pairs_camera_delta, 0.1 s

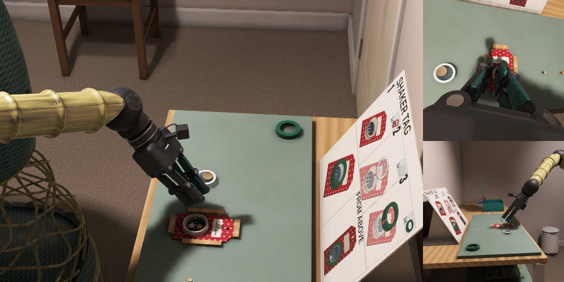R -37 105 1436, 60 73 34, -35 62 -70, 14. Camera 1092, -3 -76 -65

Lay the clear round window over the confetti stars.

position x=-5 y=-28 z=+28 rotation rx=+5.5 ry=-7.2 rz=+11.3
